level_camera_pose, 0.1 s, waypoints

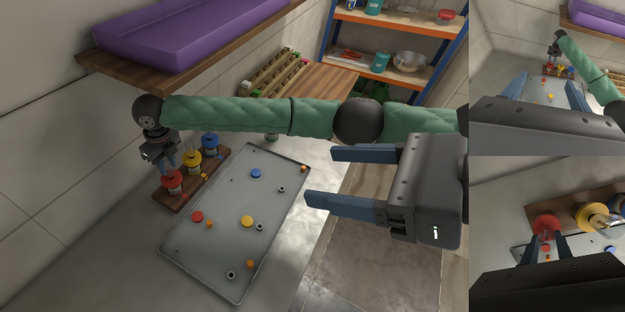R -209 575 497, 0 100 0, 54 0 84, 31. L 115 238 191, -72 47 50, 57 -1 82, 75. Base. Camera 725, -1 73 69, 100 1 0
R448644374500600500554500584031 L529559298428547550557499582075 B500500500

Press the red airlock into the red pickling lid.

R448644374501600500554500584044
